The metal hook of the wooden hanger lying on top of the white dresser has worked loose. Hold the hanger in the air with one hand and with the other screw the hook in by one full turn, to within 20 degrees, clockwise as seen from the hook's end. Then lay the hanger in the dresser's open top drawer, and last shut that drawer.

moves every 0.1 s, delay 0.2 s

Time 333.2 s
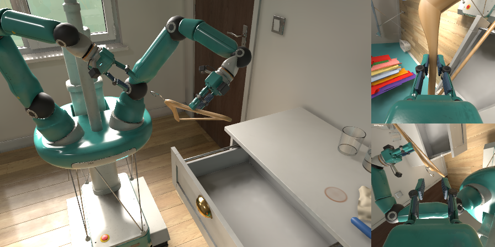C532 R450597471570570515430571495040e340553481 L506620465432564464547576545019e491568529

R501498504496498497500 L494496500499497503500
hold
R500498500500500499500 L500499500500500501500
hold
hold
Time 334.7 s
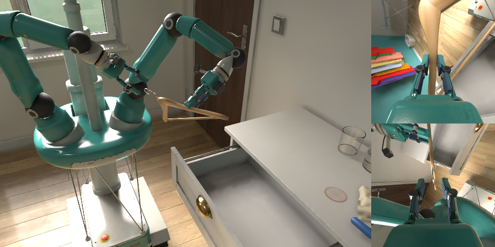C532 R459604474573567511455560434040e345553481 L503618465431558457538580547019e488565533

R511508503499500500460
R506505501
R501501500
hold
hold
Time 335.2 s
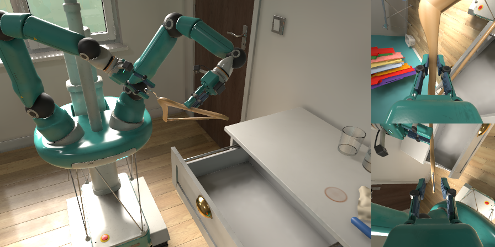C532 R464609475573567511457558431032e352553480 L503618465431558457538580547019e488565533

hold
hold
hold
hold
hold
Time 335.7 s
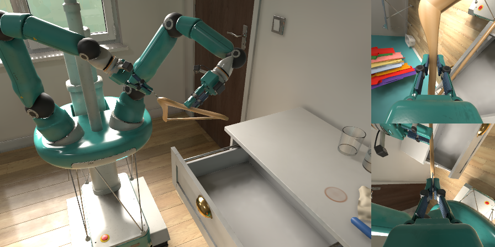C532 R464609475573567511457558431002e352553480 L503618465431558457538580547019e488565533

R500498501510509501500 L500498501500499500500
R500498501521519503500 L500497502499498500500
R500498500531527504500 L501497503498497500500
R500499500537533505500 L501497503497497499500
R499499500539536506500 L501497503497497499500
R499499501539536506500 L501497504497497500500
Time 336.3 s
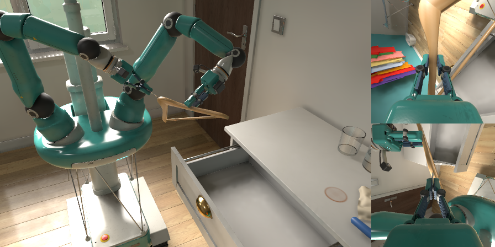C532 R464608476573567512441571462002e352553479 L503618466432558455537580546019e487565534

R500499501540536506500 L501497504497497500500
R500499500540537506500 L501497504497497499500
R499499500540537506500 L501497503497497500500
R499499500540536507500 L501497503497497500500
R500499501540536507500 L501497503497497499500
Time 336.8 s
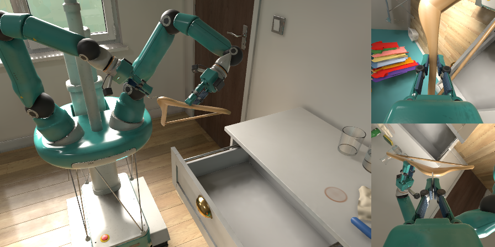C532 R464608476574566512441556558002e352553479 L503617467435555447536583543019e485563537

R500499500540536506500 L501497504498497499500
R499499500540536506500 L501497504498497499500
R499499500540536506500 L500497504497497500500
R499499501540537507500 L501497503497497500500
R500498501540537506500 L501497504497497500500
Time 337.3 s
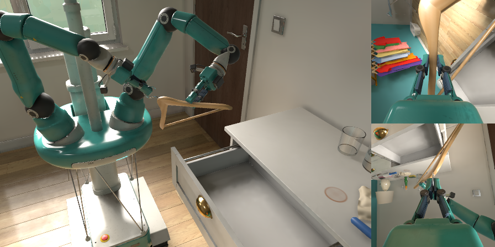C532 R464608475574566512496488599002e352553479 L504616469439553441535585541019e482561540

R500499501541536506500 L501497504497497500500
R500498500541536505500 L501498503497497500500
R500499500540537506500 L501498503497497500500
R499499500540537506500 L500498504497497500500
R499498500539537506500 L500497504497497499500
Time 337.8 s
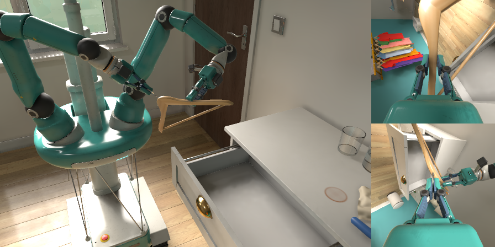C532 R464608476574567512555431547002e352553479 L504615471443550435533587537019e480560543

R499498500539537506500 L500497504497497500500
R500499500540537506500 L501498504497497500500
R500499500540536506500 L501498504498497499500
R499499500540536506500 L500497504498497499500
R499499500540537506500 L500498504497497499500
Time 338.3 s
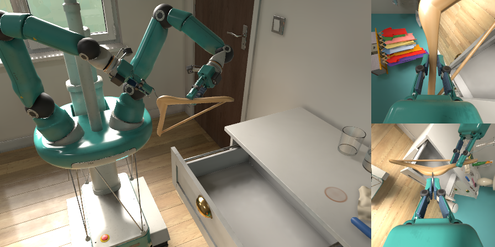C532 R464608476574567511562440450002e352553480 L505615473447545428532589533019e477559545

R500499500540537506500 L500498504497497499500
R500498500539536506500 L500498504497497500500
R500498500534531505500 L500498503497498500500
R500499500527525504500 L500498502498499500500
R500499500516514502500
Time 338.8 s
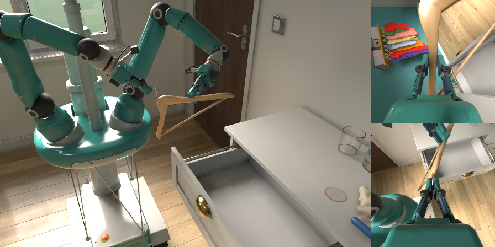C532 R464608475574567511510505401002e352553480 L505614474452542423531590530019e474558547

L500499501499500500500
R499499500501501500500
hold
L500498501
R500498500500500500524
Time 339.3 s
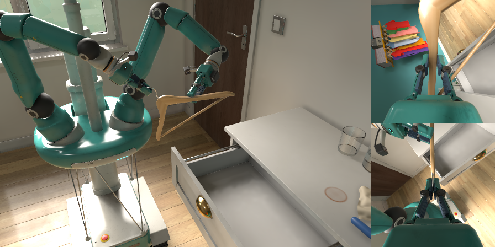C532 R464609475574567511487531406002e352553479 L505614475453540421531591528019e474558547

hold
hold
hold
R499499501
hold
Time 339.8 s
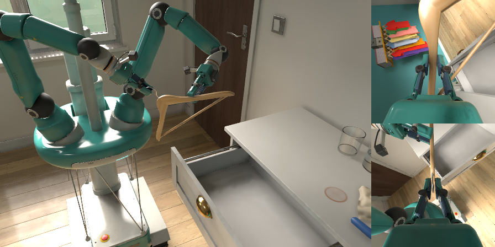C532 R464608475574567511487531406015e352553479 L505614475453540421531591528019e474558547

hold
R500499500
hold
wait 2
R487489499499500500500
R473479498498498499500
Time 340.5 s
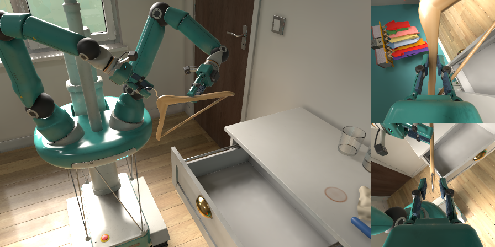C532 R464608475574567511487531406030e352553480 L505614475453540421531591528019e474558547

R463475499492493498500
R462478500487488498540 L499498500
R463483502485487499540 L499495500499503495500
R465486502486487499540 L498491499497507490500
R468490503487488499540 L497488498496510485500
